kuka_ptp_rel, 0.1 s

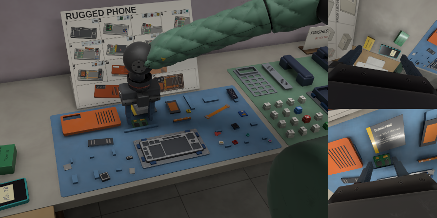R joints 113 29 -123 100 -73 66 -107, 785 -83 786, 0 0 -100, -19 -98 0, 56. L joints 109 59 -94 96 -80 101 -143, 783 424 997, 0 0 -100, 0 -100 0, 110. Torso joints 466. Camera 34 266 1506, 67 -38 -64, -47 -88 4

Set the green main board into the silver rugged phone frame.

R: PTP_REL {A1 -0.06, A2 -0.04, A3 -0.01, A4 0.01, A5 -0.06, A6 -0.05, A7 0.07}
